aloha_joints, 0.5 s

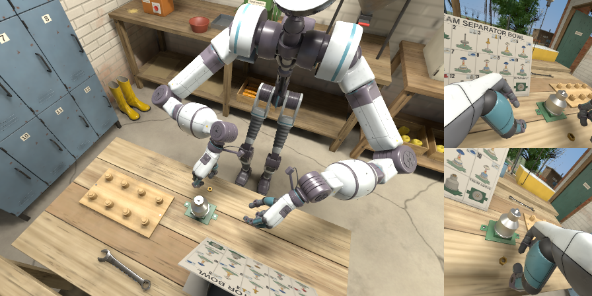R joints 64 41 -56 128 19 -107 83, 607 -147 50, 0 -2 -100, 91 -42 1, 15, tips 24 33 133, 26 82 135, 9 54 92. L joints 54 49 -41 117 52 -47 65, 679 81 93, -1 -70 -71, -100 1 0, 19, tips 21 -30 153, 22 -85 155, 9 -54 93. Torso joints 473. Base. Camera 1013 90 899, -56 -23 -79, -40 92 2
[0.941, 0.855, -0.723, 2.040, 0.910, -0.821, 1.126, 0.16, 0.021, -0.030, 0.153, 0.022, -0.085, 0.155, 0.009, -0.054, 0.093, 1.109, 0.724, -0.986, 2.226, 0.337, -1.872, 1.442, 0.12, 0.024, 0.033, 0.133, 0.026, 0.082, 0.135, 0.009, 0.054, 0.092, 0.473, 0.000, 0.000, 0.000]

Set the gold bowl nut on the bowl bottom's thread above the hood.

[0.941, 0.855, -0.723, 2.039, 0.911, -0.820, 1.126, 0.16, 0.021, -0.030, 0.153, 0.022, -0.085, 0.155, 0.009, -0.054, 0.093, 1.103, 0.699, -0.994, 2.200, 0.323, -1.877, 1.455, 0.13, 0.024, 0.034, 0.133, 0.026, 0.084, 0.135, 0.009, 0.054, 0.093, 0.473, 0.000, 0.000, 0.000]
